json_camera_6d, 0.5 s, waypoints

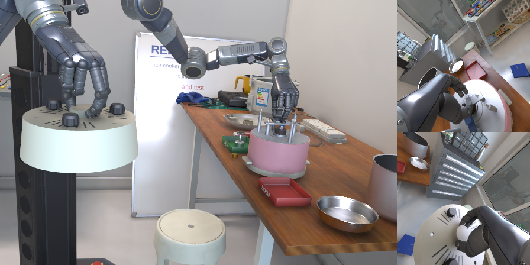R -202 -45 645, -9 96 28, 89 20 -41, 32, tips 14 23 124, 24 69 125, 6 71 125, -10 43 56, -22 42 51. L 263 -57 1241, -9 96 28, -20 -30 93, 29, tips 15 -25 124, 24 -68 125, 6 -69 125, -10 -40 66, -22 -39 60. Base. Camera 460, 9 -96 -28
{"right": {"position": [-0.202, -0.045, 0.645], "rotation": [0.451, -0.211, 0.867, 0.888, 0.204, -0.412], "gripper": 0.032, "thumb": [0.014, 0.023, 0.124], "index": [0.024, 0.069, 0.125], "middle": [0.006, 0.071, 0.125], "ring": [-0.010, 0.043, 0.056], "little": [-0.022, 0.042, 0.051]}, "left": {"position": [0.263, -0.057, 1.241], "rotation": [-0.975, -0.024, -0.219, -0.202, -0.295, 0.934], "gripper": 0.029, "thumb": [0.015, -0.025, 0.124], "index": [0.024, -0.068, 0.125], "middle": [0.006, -0.069, 0.125], "ring": [-0.010, -0.040, 0.066], "little": [-0.022, -0.039, 0.060]}, "base": [0.000, 0.000, 0.000]}

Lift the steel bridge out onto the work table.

{"right": {"position": [-0.202, -0.045, 0.645], "rotation": [0.451, -0.211, 0.867, 0.888, 0.204, -0.412], "gripper": 0.017, "thumb": [0.017, 0.051, 0.116], "index": [0.022, 0.056, 0.121], "middle": [0.006, 0.058, 0.120], "ring": [-0.010, 0.043, 0.056], "little": [-0.021, 0.041, 0.052]}, "left": {"position": [0.262, -0.043, 1.245], "rotation": [-0.976, -0.022, -0.219, -0.203, -0.295, 0.934], "gripper": 0.029, "thumb": [0.015, -0.025, 0.124], "index": [0.024, -0.068, 0.125], "middle": [0.006, -0.069, 0.125], "ring": [-0.010, -0.039, 0.066], "little": [-0.021, -0.039, 0.060]}, "base": [0.000, 0.000, 0.000]}
